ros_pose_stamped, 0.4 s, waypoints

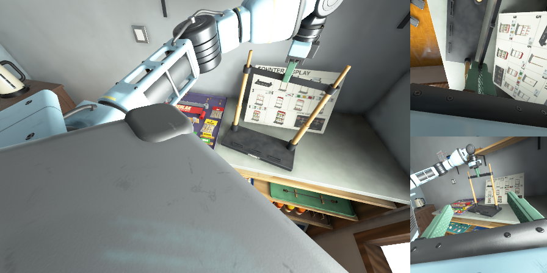R 362 -366 293, 40 90 18, 91 -40 -1, 101. L 619 258 340, 11 5 -99, 92 38 12, 5. Base. Head 50 47. Camera 87 61 575, 43 52 -74, 77 -64 0
right_pose: {position: {x: 0.3622, y: -0.3655, z: 0.2929}, orientation: {x: -0.537, y: -0.346, z: -0.644, w: 0.422}}
right_gripper: {position: 0.1010}
left_pose: {position: {x: 0.6192, y: 0.2584, z: 0.3402}, orientation: {x: 0.557, y: 0.829, z: 0.050, w: 0.030}}
left_gripper: {position: 0.0045}
base: {forward: 0.0000, left: 0.0000, turn_left: 0.000}
head: {pan: 0.874, tilt: 0.827}

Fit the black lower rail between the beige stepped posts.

right_pose: {position: {x: 0.3617, y: -0.3658, z: 0.2935}, orientation: {x: -0.536, y: -0.347, z: -0.644, w: 0.422}}
left_pose: {position: {x: 0.6198, y: 0.2586, z: 0.3378}, orientation: {x: 0.558, y: 0.830, z: 0.003, w: 0.002}}
left_gripper: {position: 0.0000}
base: {forward: 0.0001, left: 0.0002, turn_left: 0.000}
head: {pan: 0.872, tilt: 0.827}
